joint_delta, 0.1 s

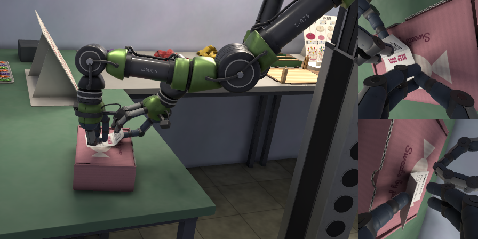R joints -39 9 89 -20 -90 15, 575 51 115, 81 11 -57, 48 42 77, 24, tips 0 -21 145, 12 20 147, -12 20 146. L joints -7 34 59 -10 -93 -105, 633 101 112, -22 -46 -86, 29 81 -51, 0, tips 0 3 144, 12 -5 146, -12 -4 147. Torso joints 688. Base. Camera 662 1207 650, -19 -90 -38, -98 16 13

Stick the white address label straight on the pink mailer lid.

R500500500500500500501t500499501i500500500m500500500 L526461559492469483500t500499500i500501499m500502499 B500500500
